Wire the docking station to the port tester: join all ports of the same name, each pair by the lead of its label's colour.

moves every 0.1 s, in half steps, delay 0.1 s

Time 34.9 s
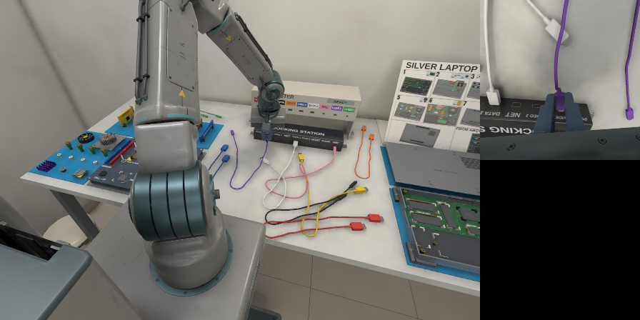C540 R521625430502596526401500510012e468505382

R636498465502520499500e575526516
R631508468500518500500e576536518
R619520475500514500500e574542519
R583536490500510500500
R546542505
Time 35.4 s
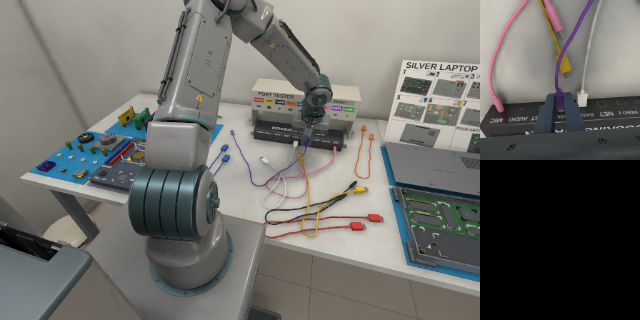C540 R555626421506597525404499527012e487513387

R514530509
R504512505
hold
hold
R500500500
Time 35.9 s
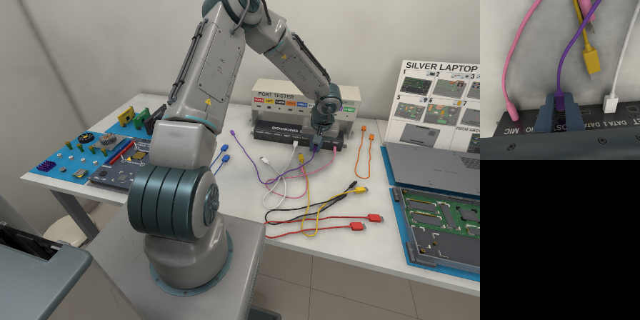C540 R561632422507596525404499529012e492518390

R501498502
R501498504
R502498509
R502500509
R503500510
